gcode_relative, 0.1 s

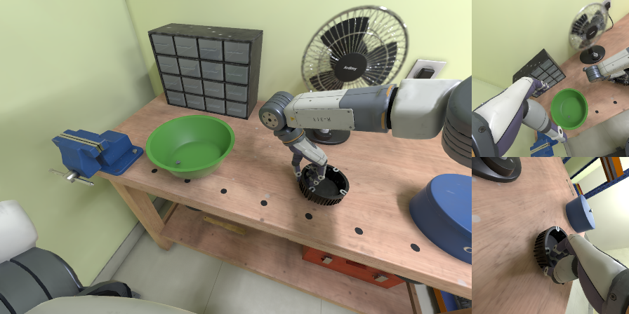R 523 -44 910, -26 -5 -96, 24 -97 -1, 4, tips 15 34 125, 20 55 126, 4 51 124, -13 53 121, -27 56 108. L 391 233 1339, 0 0 -100, -100 0 0, 96, tips 15 12 123, 21 -106 124, 4 -106 125, -13 -107 122, -28 -104 102. Camera 127 27 1342, 67 23 -70, 33 -94 0

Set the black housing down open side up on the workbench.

T1 G91 G1 X0.0 Y0.0 Z0.0 A0.0 B0.0 C0.0 S11.7
T1 M100 (thumb) 0.1 -1.9 -0.7
T1 M100 (index) 0.8 3.4 0.1
T1 M100 (middle) 0.1 3.3 0.1
T1 M100 (ring) -0.3 1.2 0.2
T1 M100 (little) -0.3 1.0 -0.1
